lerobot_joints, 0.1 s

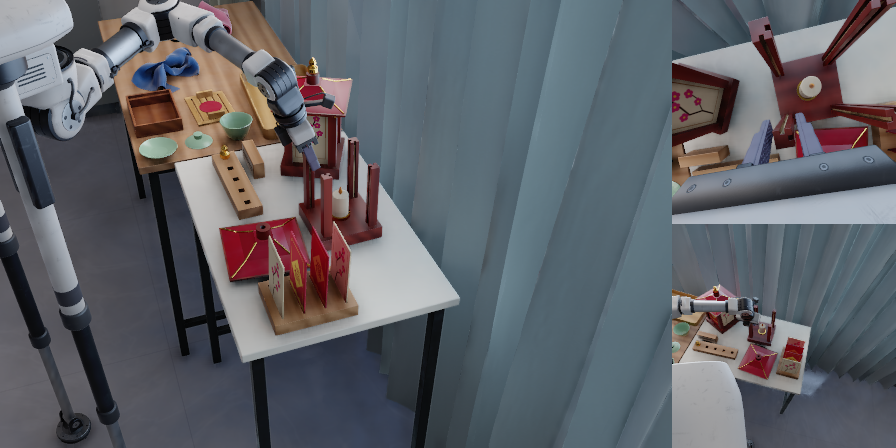R joints -22 99 92 115 101 79 -72, 670 -284 164, 31 -12 -94, -39 -92 -1, 33. Torso joints 626. Camera -260 -1274 1090, 55 54 -63, 71 -71 1
{"j1.pos": -22.5, "j2.pos": 99.4, "j3.pos": 91.5, "j4.pos": 115.4, "j5.pos": 100.5, "j6.pos": 78.7, "j7.pos": -72.4, "grip.pos": 30, "t1.pos": 625.8}

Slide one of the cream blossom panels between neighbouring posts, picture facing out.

{"j1.pos": -22.4, "j2.pos": 99.8, "j3.pos": 91.1, "j4.pos": 115.3, "j5.pos": 100.1, "j6.pos": 79.0, "j7.pos": -72.3, "grip.pos": 30, "t1.pos": 626.1}
